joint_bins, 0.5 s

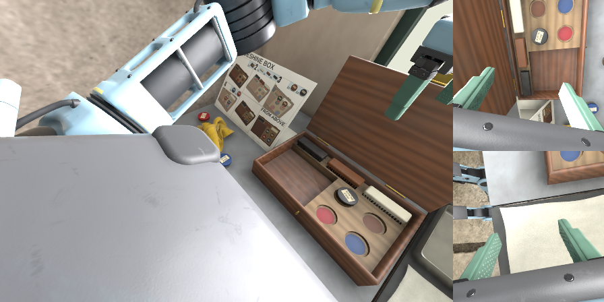R joints 108 70 -73 131 -73 78 -33, 369 -216 180, -4 41 -91, 100 7 -1, 78. L joints 135 18 -81 75 -81 101 -51, 564 74 341, 13 -7 -99, -93 35 -15, 88. Torso joints 404. Base. Head 55 50. Camera 159 63 504, 37 53 -76, 82 -57 0

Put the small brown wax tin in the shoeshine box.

139 46 102 128 89 123 198 181 126 179 131 151 128 136 101 204 127 128 128 128 128 128
